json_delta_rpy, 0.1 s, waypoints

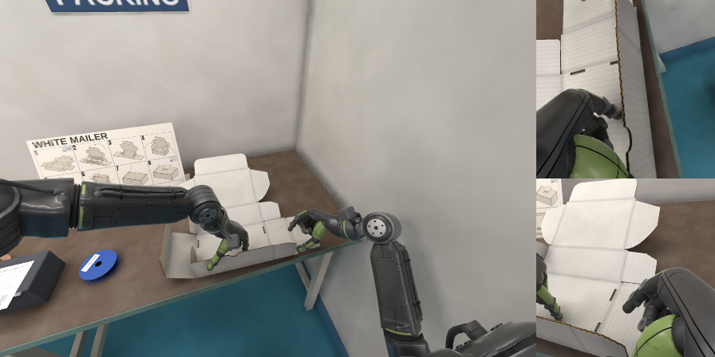R 402 -210 928, 4 71 -70, 100 -5 0, 34, tips 15 13 124, 15 80 125, 6 44 74, -10 40 66, -21 39 60. L 425 -18 886, -15 35 -93, -35 86 38, 70, tips 18 11 122, 15 -103 124, 6 -43 74, -10 -40 66, -21 -39 59. Base. Head -18 40. Camera 99 -29 1429, 73 -24 -64, -31 -95 0

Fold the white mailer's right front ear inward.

{"right": {"position": {"x": 1.1, "y": 0.8, "z": -0.4}, "rotation": {"roll": 0.0, "pitch": 0.1, "yaw": 0.0}, "grip": 0.34, "thumb": {"thumb_x": 0.0, "thumb_y": -0.1, "thumb_z": 0.0}, "index": {"index_x": -0.1, "index_y": 0.5, "index_z": -0.1}, "middle": {"middle_x": -0.2, "middle_y": 0.0, "middle_z": -0.1}, "ring": {"ring_x": -0.1, "ring_y": 0.0, "ring_z": -0.9}, "little": {"little_x": -0.5, "little_y": 0.1, "little_z": 0.0}}, "left": {"position": {"x": -2.5, "y": 11.3, "z": -15.6}, "rotation": {"roll": 4.3, "pitch": 1.6, "yaw": 0.3}, "grip": 0.56, "thumb": {"thumb_x": -5.1, "thumb_y": -3.4, "thumb_z": 0.1}, "index": {"index_x": 0.1, "index_y": 11.9, "index_z": 3.0}, "middle": {"middle_x": 0.3, "middle_y": -0.1, "middle_z": -1.2}, "ring": {"ring_x": -0.1, "ring_y": 0.8, "ring_z": -0.9}, "little": {"little_x": 0.2, "little_y": -0.6, "little_z": -0.7}}, "head": {"pan": 0.4, "tilt": 0.1}}
